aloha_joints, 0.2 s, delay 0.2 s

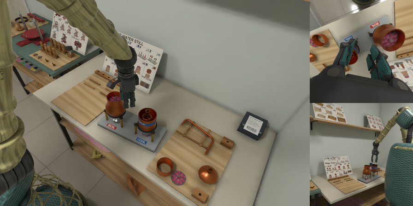R joints 165 8 -10 128 -7 -36 38, 546 -324 268, 0 1 -100, 68 73 1, 44. Torso joints 590. Base. Camera 30 -694 913, 63 28 -72, 46 -89 5
[2.886, 0.136, -0.167, 2.242, -0.127, -0.627, 0.657, 0.39, 0.590, 0.000, 0.000, 0.000]

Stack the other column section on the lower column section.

[2.908, 0.232, -0.336, 2.258, -0.237, -0.600, 0.563, 0.51, 0.590, 0.000, 0.000, 0.000]
